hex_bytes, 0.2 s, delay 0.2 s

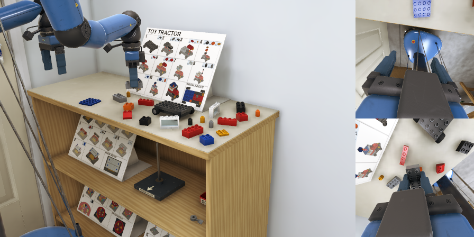R -174 355 1300, 0 100 0, 13 0 -99, 30. L -461 292 1290, 0 100 0, 71 0 -70, 94. Base. Camera 458, -1 36 93, 100 3 0

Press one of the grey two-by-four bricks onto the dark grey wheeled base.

94A98D8808037F94DFFFF800800800800800800000800800800
